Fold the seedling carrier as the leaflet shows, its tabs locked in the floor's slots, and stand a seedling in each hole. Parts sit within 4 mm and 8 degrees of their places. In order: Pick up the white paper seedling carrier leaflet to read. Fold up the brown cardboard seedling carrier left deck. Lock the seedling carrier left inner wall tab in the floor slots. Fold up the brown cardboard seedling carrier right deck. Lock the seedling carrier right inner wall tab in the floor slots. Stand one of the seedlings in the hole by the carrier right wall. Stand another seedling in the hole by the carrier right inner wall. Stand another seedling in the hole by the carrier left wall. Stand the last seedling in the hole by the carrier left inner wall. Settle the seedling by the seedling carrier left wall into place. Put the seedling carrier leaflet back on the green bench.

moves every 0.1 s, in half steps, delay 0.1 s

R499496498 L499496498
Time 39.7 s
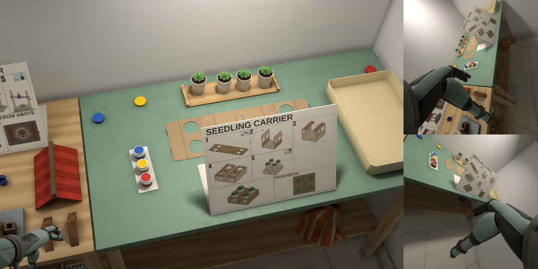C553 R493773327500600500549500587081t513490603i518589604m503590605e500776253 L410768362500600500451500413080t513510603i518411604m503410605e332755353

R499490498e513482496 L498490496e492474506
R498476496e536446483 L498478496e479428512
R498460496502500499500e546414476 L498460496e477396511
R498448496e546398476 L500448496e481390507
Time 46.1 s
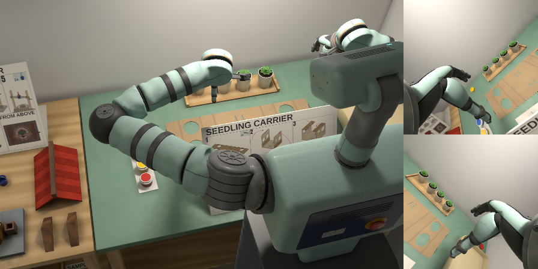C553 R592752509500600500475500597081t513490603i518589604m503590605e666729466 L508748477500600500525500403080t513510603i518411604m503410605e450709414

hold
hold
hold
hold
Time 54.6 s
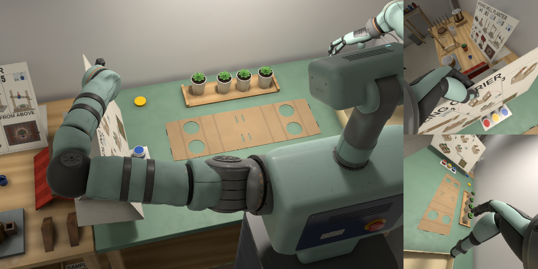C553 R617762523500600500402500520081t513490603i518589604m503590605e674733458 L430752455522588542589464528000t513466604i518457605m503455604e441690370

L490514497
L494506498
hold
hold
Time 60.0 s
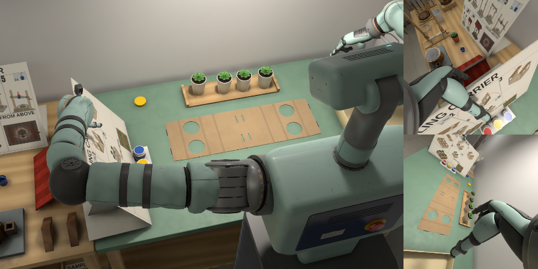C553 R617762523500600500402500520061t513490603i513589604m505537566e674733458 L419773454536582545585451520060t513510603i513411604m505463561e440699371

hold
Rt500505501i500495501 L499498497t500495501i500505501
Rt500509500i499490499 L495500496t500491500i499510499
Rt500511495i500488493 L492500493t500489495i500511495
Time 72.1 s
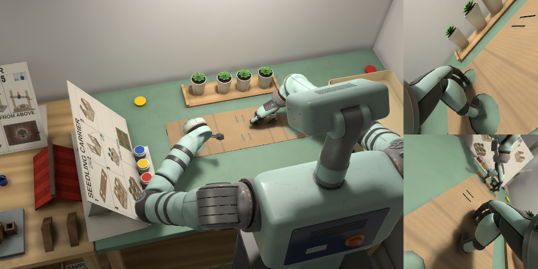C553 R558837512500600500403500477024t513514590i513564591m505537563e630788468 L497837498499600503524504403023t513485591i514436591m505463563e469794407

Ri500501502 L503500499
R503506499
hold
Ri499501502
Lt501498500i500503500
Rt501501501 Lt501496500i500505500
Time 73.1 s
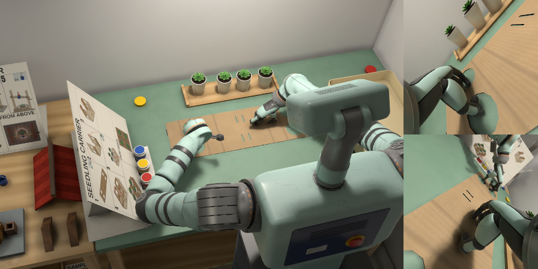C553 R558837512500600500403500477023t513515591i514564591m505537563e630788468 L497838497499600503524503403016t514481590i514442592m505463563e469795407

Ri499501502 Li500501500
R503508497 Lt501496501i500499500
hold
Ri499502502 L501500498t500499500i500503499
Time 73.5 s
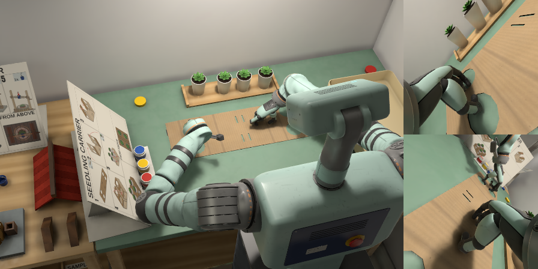C553 R558837512499600500403499477023t514515591i513564591m505537563e630788468 L497838497499600503524504403013t514479590i514443592m505463563e469795407

Lt500498499i501505499m500500498
Lm500500497
L500498500i501505499
Lt500497499m500500498
Rt500499500
Ri499502502
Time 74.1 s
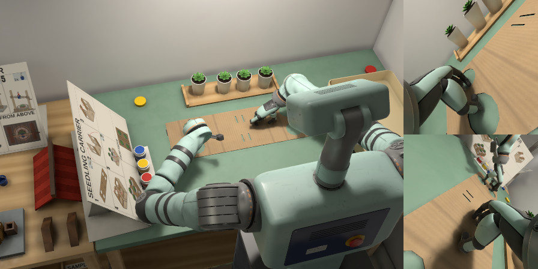C553 R558837512499600500403499477023t513515591i513564591m505537563e630788468 L497838497499600503524504403013t514479590i515444592m505463559e469795407

hold
L503498499
L503494499498502508500
Ri499503503 L503488499498502514500
L504484501496500520500
L506482502495500523500
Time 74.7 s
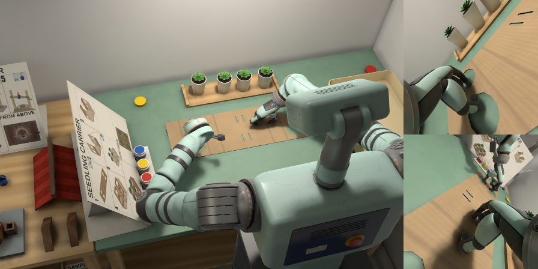C553 R558837512499600500403499477023t513514591i513564591m505537563e630788468 L497837497494600502523504403012t514478590i515443592m505463559e469795408

L506478500493500527500t501495498i501507497m500500498
Ri499504502 L508476501492500531500
L511474504490500537500t501493498i501508497m500500498
L514472502490500539500
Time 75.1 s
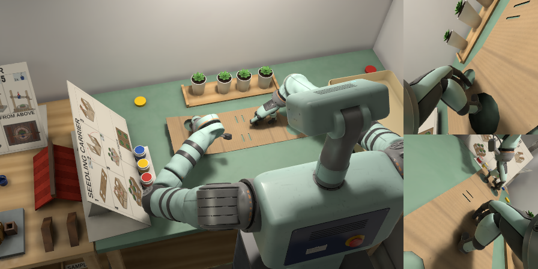C553 R558837512499600500403499477023t513514591i513564591m505537563e630788468 L497832497470595497522504402012t514478591i515444592m505463557e475795415

L516470503490500537500t501492497i502509496m500500498
L518470504491500533500t501491496i502510495
L520470504493500527500e532496531
L522472505495500522500t501489496i502511495m500500499
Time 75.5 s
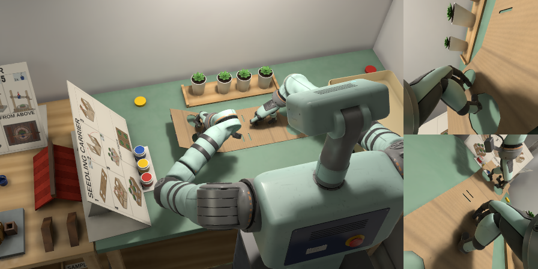C553 R558837512499600500403499477023t513514590i513564591m505537563e630788468 L499826498447584491521503402012t514478591i515444592m505463556e483795421

Ri499504503 L523474505496500518500i502512494m500500499
L525476506496500518500t501488495i502513494m500500498
L527478507496500518500
L525482506495500515500
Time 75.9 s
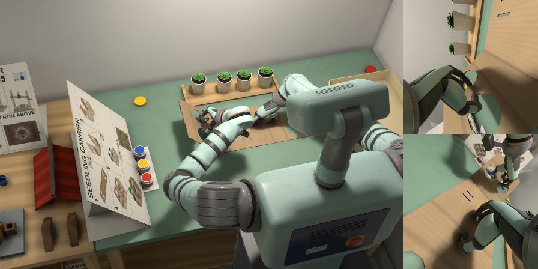C553 R558837512499600500403499477023t513514590i513564591m505537563e630788468 L503821499436576489521503402012t514478591i515444592m505463554e488795424

L518488504
Ri499505503 L508496501499500502500
hold
hold
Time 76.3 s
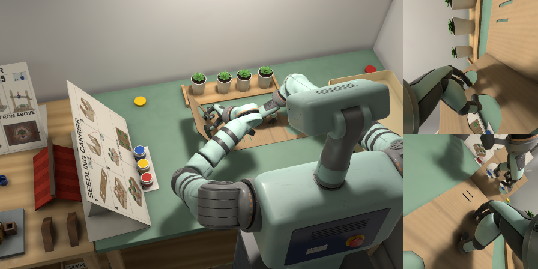C553 R558837512499600500403499477023t513514590i513564591m505537563e630788468 L506819500431571487521503402012t514478591i515444592m505463553e493795427

Rt500501500 L501498498t501493498i501507497
L500494500t501500500i500501500
L498492499t500501500i500499500
L498490499t499502500i499498500
Rt500499500 L495492496499504497500t499508501i499492500m500501504
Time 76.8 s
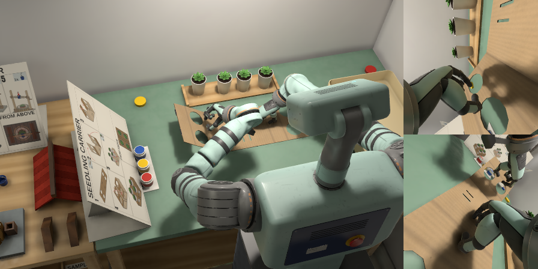C553 R558837512499600500403499477023t513515590i513564591m505537563e630788468 L506818500431571487521503402012t515478591i515445592m505463553e492795427

L491494495497510495500t499507499i499492499m500500505
L481496494496526486500i499494499m500500505
L471496491493542477500t500501499m500500505e397464473
L466496489493552470500m500500504e380448461
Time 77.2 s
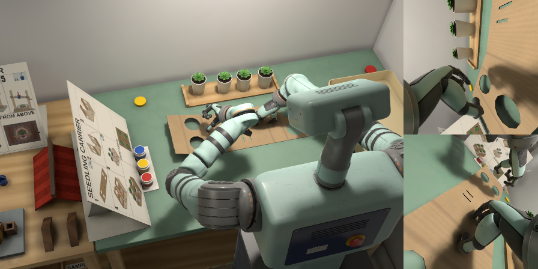C553 R559837512499600500403499477024t513514590i513565591m505537563e630788468 L503817499435576495506499400023t514486590i514436592m505463559e479792423

R499504497 L462496488491558468500
R490484497501508498500 L462498488490560465500
R478464497501518498500 L464498488490560465500m500500501
R452462499500526500500i500500499 L464494488490558465500
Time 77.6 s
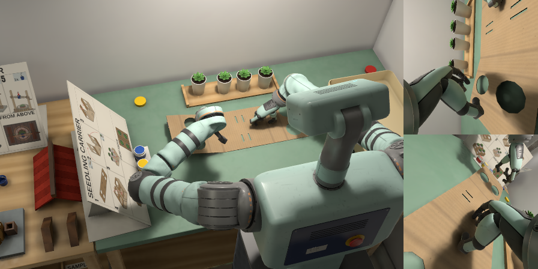C553 R557835512500600500402500481026t513514590i513568594m505537563e631787468 L496818497457589513463496407023t514485590i514436592m505463562e457779412

R427474499500530500500i501497498 L463494486490558465500
R408484500499534502500i501496498 L459496489490558465500e464452474
R397492500501536503500 L458496493492558466500e484476491
R397494500502536507500 L459496495492558466500e503498509
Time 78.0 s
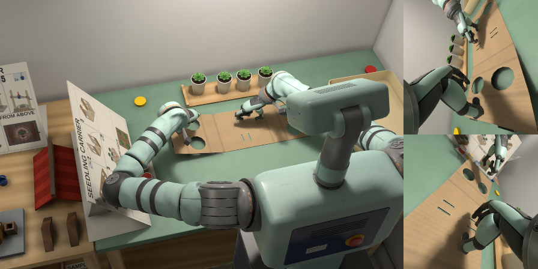C553 R543830513500600500400500501025t514514590i513566592m505537563e622786469 L490818495484597517430501429023t514485590i514436592m505463562e449770406

R401496500504532514500 L462496494492558466500e517512531
R412500499507520532500 L466496493492558466500
R430506496511510545500 L472496495491554468500
R461504498509504532500 L486494498495534482500
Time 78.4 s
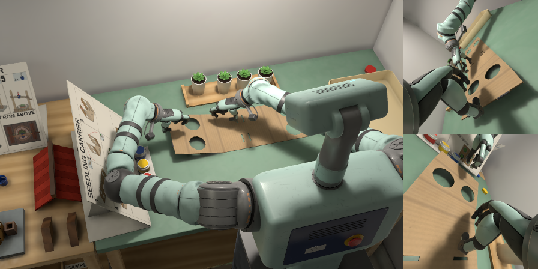C553 R518831513483599503404483523024t514514590i513564592m505537563e607787465 L480818494519598509407521469023t514485590i514436592m505463562e454771415

R490500499505502512500
L503496497500502500500
L504496495
hold
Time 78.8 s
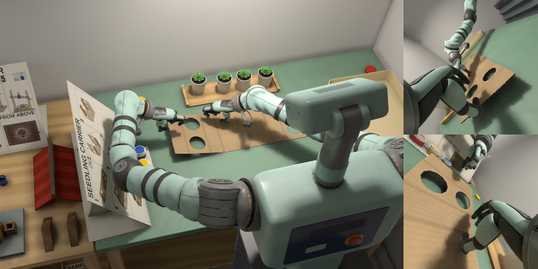C553 R514831514474596507407473524024t514514590i513564592m505537563e606788463 L479818494526596506406526478023t514485590i514436592m505463562e455770417

hold
hold
L504498499
hold
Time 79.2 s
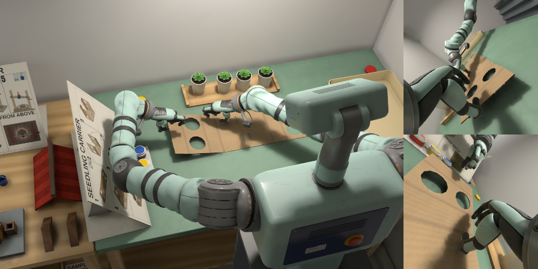C553 R514831514474596507407473524024t514514590i513564592m505537563e606788463 L480818494526596506406526478023t514485590i514436592m505463562e455770417

hold
hold
R501508498 L501530496
R500518500 L501558498501500498500
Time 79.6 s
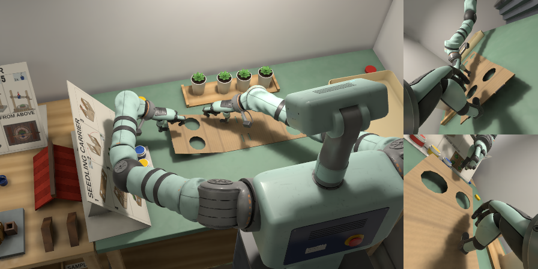C553 R514832514474596507407473524024t514514590i513564592m505537563e606788463 L480819494525597506406526478023t514485590i514436592m505463562e455771418

R500514500 L501552498
R501506498 L504534499
R503502497 L513518500498500506500
L520506502499500510500
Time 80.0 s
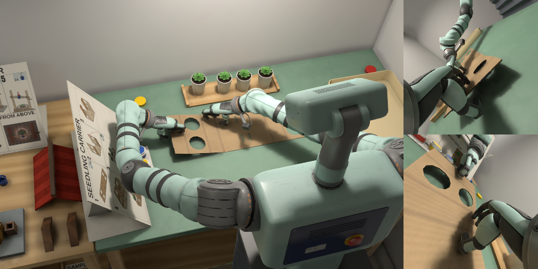C553 R514835514474596507407473524024t514514590i513564592m505537563e604788463 L480830494526596506406527478023t514485590i514436592m505463562e460775420

R505500497t501500500 L524502504499500510500
R503502497499500497500t500501500 L524502504498500512500
R501504498496500486500t501500500 L520498502495500522500
R500508500493500475500t500500501 L514490502492498531500
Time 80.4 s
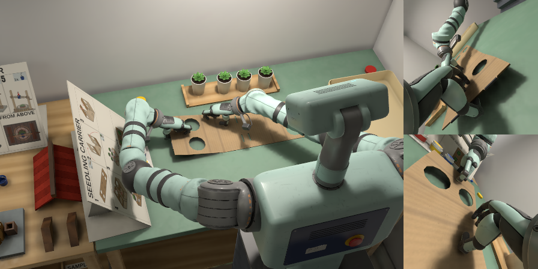C553 R514836514476597506406476524023t513515590i513564592m505537563e604787463 L484831494517598504404517478023t514485590i514436592m505463562e460776420

R499510497493500470500 L514482502491500535500
R499510497493500470500t500499501 L516474503491500535500i499500500
R503508499496500480500 L518470504491500535500t499500500
L520468504491500535500
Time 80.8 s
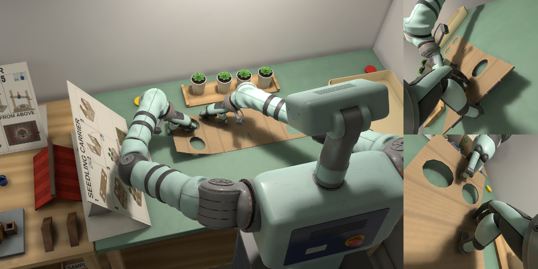C553 R514837514497600501403496525023t514514590i514563590m505537563e595779465 L486828495491600498403490477023t514486591i513436591m505463562e458770422

L523470505491500535500
Ri500502502 L525472506491500535500e514460540
Ri499502503 L525474506491500535500
Ri499502503 L527476507491500533500
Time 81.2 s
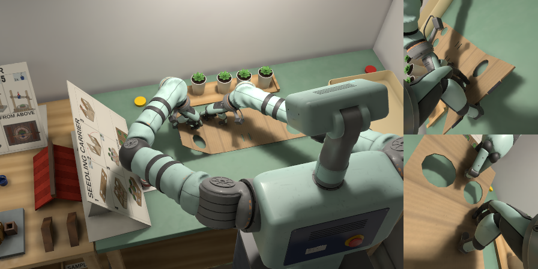C553 R514837514498600501403497525023t514514590i514563590m505537563e593777465 L490822496465593492409464479024t513486591i513436591m505463562e459762429

L525480506493500529500
Ri499503503 L522484505495500523500
Ri499503503 L506494500496500511500t500499499
Ri499503504 L489508494499502497500
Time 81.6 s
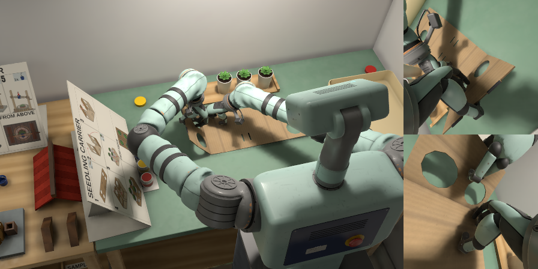C553 R514837514498600501403497525023t513515590i514563590m505537563e593777465 L493819497447584488418446480024t513486591i513436591m505463562e464757436

L473522491502500486500
Rt500499501i499503503 L465534491504500480500
L465542491504500480500
L471546493505500485500
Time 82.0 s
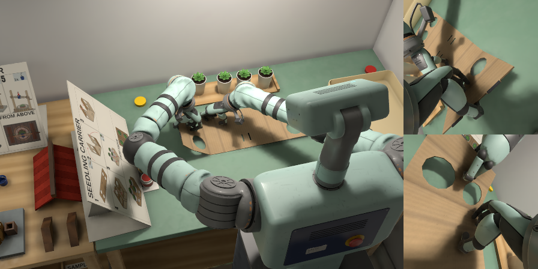C553 R514837514498600501403498525023t513515591i513564592m505537563e593777465 L487826495458590490412457480023t513485590i513436591m505463562e461762431

L483540494499500504500i500500501
L495530496495500522500
Ri499503501 L508516501494500525500i500500502
L518506504496500520500
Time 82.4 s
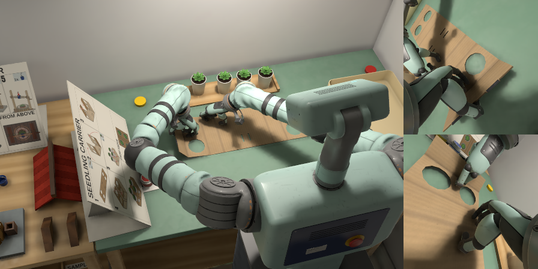C553 R514837514498600501403497525023t513515591i513564592m505537563e593777465 L485832495453588489415452480023t513485591i514437590m505463562e462765431

Rt500499500 L524500504497502516500t499500499
L532498506496502511500i499496502
Rt500499500i499504501 L535498507i499494502
L535498507500500500500t500498499i499494502
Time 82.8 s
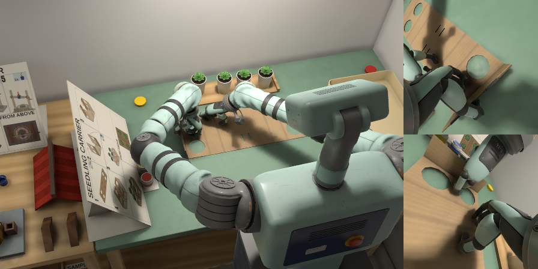C553 R514837514498600501403498525023t513515590i513564591m505537563e593777465 L490832496446583487419444481023t513487590i514438592m505463562e467764435

L535500507502500494500i499494501
L531500508503500490500
L520500504t500498499i500497500
L508494501
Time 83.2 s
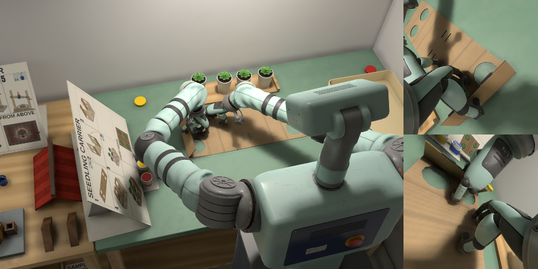C553 R514837514498600501403498525023t513515590i513564591m505537563e593777465 L495833497450586488416449480024t514486590i513435592m505463562e469765436

L503460499499500497500i500498500
Rt500498501 L497424497500500494500i500501499
Ri499504502 L481412494502500486500i500503499
R505502497501500504500i499503502 L463416490505500478500
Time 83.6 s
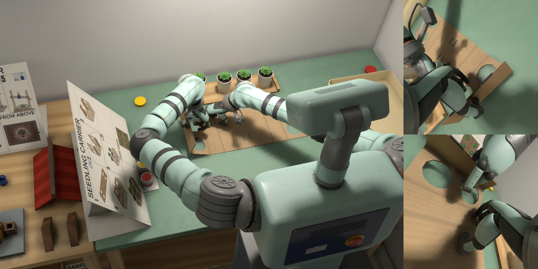C553 R514837514498600501403498525023t513515590i513565591m505537563e593777465 L493820497455589489414454480023t514484590i513434592m505463562e463759434

R505490497506500527500e553532505 L444438484505500478500t500501501
R508476496511500545500t500498501 L430460482504500480500
R510460495507500536500i500499500 L423476479504500482500
R508452496t500507499i501491497m500500498 L414488474503500484500
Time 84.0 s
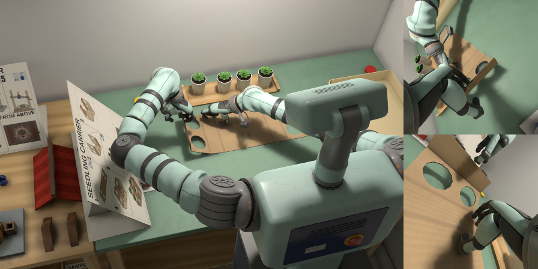C553 R514834514477597506406477524026t513513591i513567593m505537563e603784465 L481811494468595492408467479023t514485590i513436592m505463562e455755427

R502468494t501516496i503483493m500500497 L408494472502498486500
Rt500500499i500500499m500499500 L415496477504498489500
R503496499t500495501m500500501 L450496486502500492500
hold
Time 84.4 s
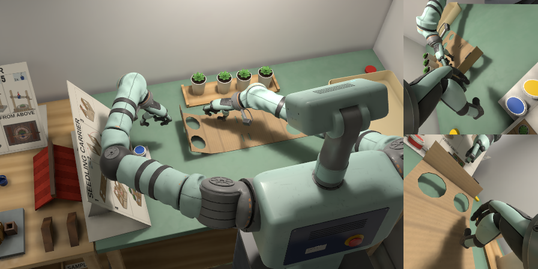C553 R514829513474596506407474524015t514520589i514559590m505536561e607785466 L463810489479598495405478477023t514485590i513436592m505463562e449755418

L503496499
hold
R501496496502500501500
Lt500503504i500494503m500499504
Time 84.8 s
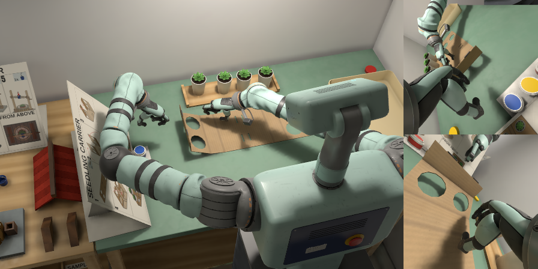C553 R514829514474596506407473524023t513515591i513564591m505537562e608786466 L462810489479598495405478478023t514485590i513436592m505463562e449755417

Lt500515510i500479505m499490520
Lt500528509i503464501m498461534
Lt500537498i504465496m498434524
Lt498532489i504478494m499437506
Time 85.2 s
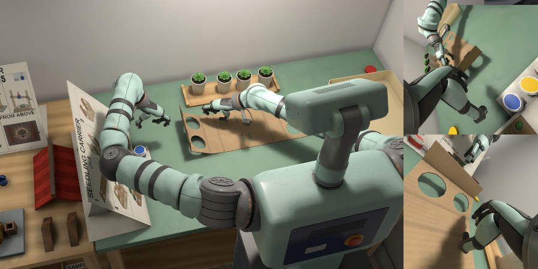C553 R514829514474596507407473524023t513515591i513564591m505537562e608786466 L462810489479598495405478478080t514512601i515401595m503428598e449755417

Lt499519488i503488495
hold
hold
R536500499493498475500 L509502499t500498502i500504503m500502502
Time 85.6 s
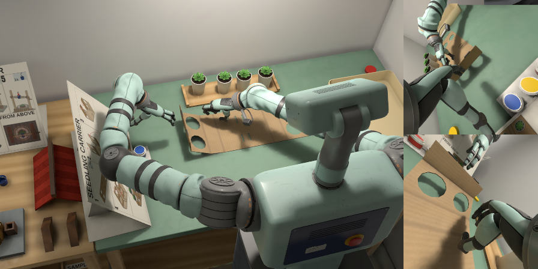C553 R514829514474596507407473524023t513515591i513564591m505537562e608786466 L462810489479598495405478478080t513531589i518390590m503390591e449755417

R572504498488494452500 L515508500t500492507i500510507m500508507
R595502499493482462500 L515508500t500489509i500514510m500511509
R604500498497470482500 L515508500t500490507m500511508
R608500497498464493500 L516508501i500505504m500505504
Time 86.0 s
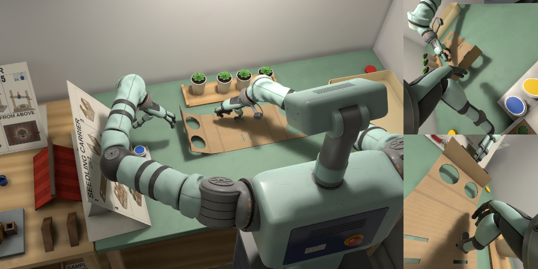C553 R530830513498600501401497516023t513515591i513564591m505537562e613783470 L464812490479598495405478478080t513523597i518401598m503399598e449756417

R609502495499462497500 L516508501t500496502i500503501m500504502
R602506495499462497500 L515508499t500499501i500504502
R589512497499464497500 L515508500t500493502i500511504m500507502
R559522498498472499500 L515508500t500503499i500499500m500500501
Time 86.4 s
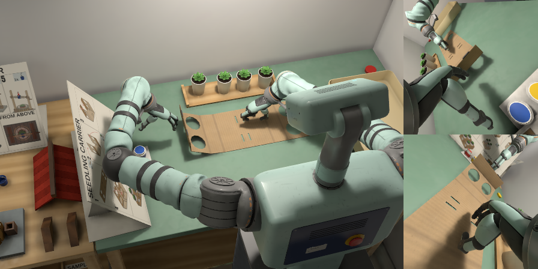C553 R554832513500600501401500485023t513515591i513564591m505537562e631785470 L468815490478598495405478478080t513516600i518408602m503405602e450758418

R530530497498482499500 L513508500t500498500i500499499m501500500
R511526497 L513508500t500502499i500495497m500497499
R504516499501498498500 L515508500i500497499
R503508499 L522502503m500499500
